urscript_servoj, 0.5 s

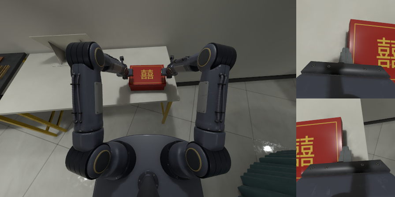R joints -7 59 -7 82 -44 14 38, 660 -142 85, 50 8 -86, 6 -100 -5, 0. L joints -13 59 -18 85 -23 9 25, 651 159 86, 51 -4 -86, 1 -100 5, 0. Torso joints 562. Base. Head 0 60. Camera 39 0 779, 50 0 -87, 0 -100 0
servoj([-0.1202, 1.0310, -0.1222, 1.4261, -0.7712, 0.2378, 0.6621]) # right
rq_move(255) # right
servoj([-0.2256, 1.0232, -0.3082, 1.4791, -0.4048, 0.1581, 0.4383]) # left
rq_move(255) # left
set_torso([0.562])
set_base([0.000, 0.000, 0.0000])
set_head([0.0003, 1.0448])

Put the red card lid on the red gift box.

servoj([-0.0854, 1.0129, -0.0862, 1.4285, -0.7693, 0.2506, 0.6245]) # right
rq_move(249) # right
servoj([-0.1938, 1.0020, -0.2792, 1.4839, -0.4125, 0.1693, 0.4118]) # left
rq_move(243) # left
set_base([0.000, 0.000, 0.0001])
set_head([0.0003, 1.0437])
